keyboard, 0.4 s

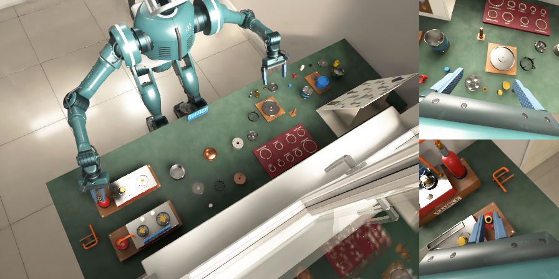R -350 1199 225, 10 82 -57, -99 1 -15, 19. L 456 1174 869, 25 82 -51, -89 0 -45, 110. Base. Camera 1299, 9 92 39, 100 -9 0

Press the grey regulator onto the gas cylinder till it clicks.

R> f13 x18
